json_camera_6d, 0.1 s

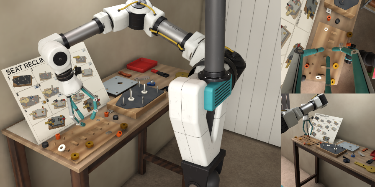R -208 97 1238, 23 76 61, 69 31 -65, 34, tips 0 -23 199, 20 12 199, -20 11 200. Base. Camera 708, 1 -90 -44
{"arm": {"position": [-0.208, 0.097, 1.238], "rotation": [0.684, -0.569, 0.456, 0.693, 0.309, -0.652], "gripper": 0.034, "thumb": [0.000, -0.023, 0.199], "index": [0.020, 0.012, 0.199], "middle": [-0.020, 0.011, 0.200]}, "base": [0.000, 0.000, 0.000]}

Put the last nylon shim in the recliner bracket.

{"arm": {"position": [-0.251, 0.128, 1.187], "rotation": [0.672, -0.606, 0.426, 0.695, 0.318, -0.645], "gripper": 0.034, "thumb": [0.000, -0.023, 0.200], "index": [0.020, 0.012, 0.199], "middle": [-0.021, 0.011, 0.200]}, "base": [0.000, 0.000, 0.000]}
